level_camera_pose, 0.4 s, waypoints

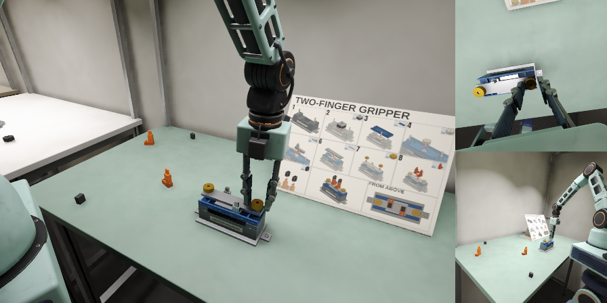R 74 350 434, 0 100 0, 93 0 -38, 36. Base. Camera 460, 1 47 88, 100 -1 0
R519588358500600500593500462036 B500500500

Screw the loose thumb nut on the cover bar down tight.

R518588359500600500589500546036 B501500500
